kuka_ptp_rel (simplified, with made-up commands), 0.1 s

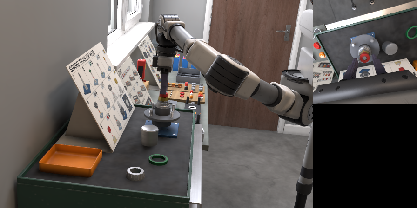R joints -46 111 73 105 65 100 116, 678 -87 158, 0 0 -100, 0 100 0, 42. Torso joints 648. Base. Camera 582 1265 567, 8 -94 -33, -99 -11 7

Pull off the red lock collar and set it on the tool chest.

PTP_REL {A1 -0.17, A2 0.04, A3 0.42, A4 0.33, A5 0.04, A6 -0.53, A7 0.01}
GRIP(1.9)
